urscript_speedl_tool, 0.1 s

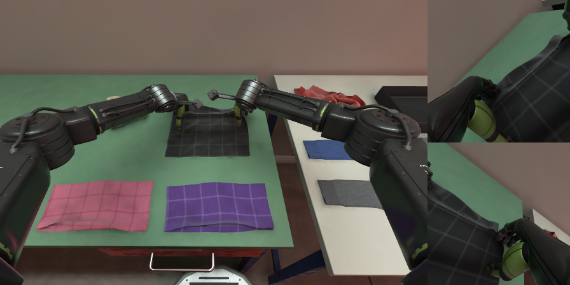R 93 549 546, -1 100 0, 14 0 99, 46, tips 15 16 124, 21 77 125, 4 78 125, -13 78 122, -28 80 109. L -119 568 576, 1 100 9, -15 9 -99, 90, tips 16 14 121, 21 -91 126, 4 -92 125, -13 -92 121, -28 -93 108. Base. Head 0 52. Camera 1403, 0 79 62, 100 0 0

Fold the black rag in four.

speedl(in_tool([0.000, 0.000, 0.000, 0.00, 0.00, 0.00]), a=5) # right
rq_move(132) # right
set_thumb([0.000, 0.000, 0.000]) # right
set_index([0.000, 0.000, 0.000]) # right
set_middle([0.000, 0.000, 0.000]) # right
set_ring([0.000, 0.000, 0.000]) # right
set_little([0.000, 0.000, 0.000]) # right
speedl(in_tool([0.002, -0.011, 0.002, -0.05, 0.01, -0.01]), a=5) # left
rq_move(35) # left
set_thumb([-0.002, -0.017, 0.021]) # left
set_index([0.000, 0.000, 0.000]) # left
set_middle([0.000, 0.011, 0.011]) # left
set_ring([-0.001, 0.028, 0.003]) # left
set_little([-0.007, 0.025, 0.005]) # left
set_base([0.000, 0.000, 0.00])
set_head([0.00, 0.00])
